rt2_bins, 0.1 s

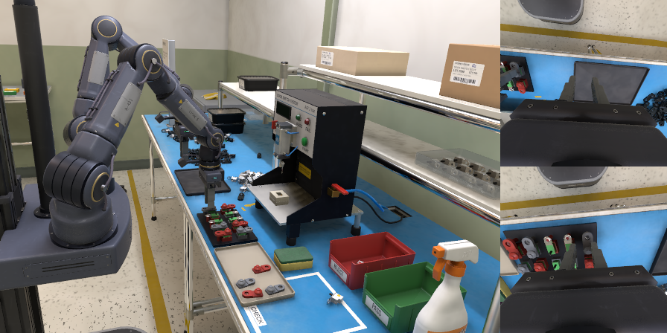R 430 48 62, 0 0 -100, -1 100 0, 28. L 389 272 153, 0 0 -100, -2 100 0, 30. Base. Camera 139 -1120 622, 32 88 -34, 94 -33 5

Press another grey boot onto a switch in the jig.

0 128 110 129 128 128 130 190 128 128 128 128 128 128 185 128 128 128
